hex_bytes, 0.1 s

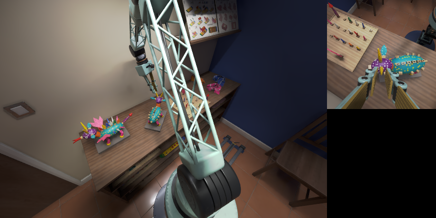R -79 558 812, 33 93 -14, -51 5 -86, 23. Camera 833, 0 70 71, 100 0 0

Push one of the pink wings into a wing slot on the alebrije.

7FD7E17858157FC7CADAB
